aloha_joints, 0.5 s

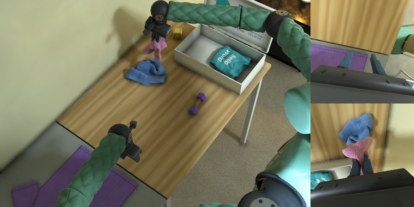R joints 69 41 -71 76 68 -82 -71, 969 -328 207, 18 1 -98, 96 23 18, 11. L joints 90 50 -114 116 83 -59 -19, 659 180 152, 0 -18 -98, -100 -7 2, 51. Torso joints 794. Base. Camera 0 697 1670, 41 -42 -81, -75 -66 -4
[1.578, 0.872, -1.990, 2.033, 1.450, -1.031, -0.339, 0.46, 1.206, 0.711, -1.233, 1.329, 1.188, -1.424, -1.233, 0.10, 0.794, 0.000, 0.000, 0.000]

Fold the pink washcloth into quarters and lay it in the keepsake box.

[1.577, 0.871, -1.991, 2.032, 1.450, -1.030, -0.339, 0.46, 1.156, 0.827, -1.184, 1.332, 1.151, -1.268, -1.214, 0.05, 0.795, 0.000, 0.000, 0.000]
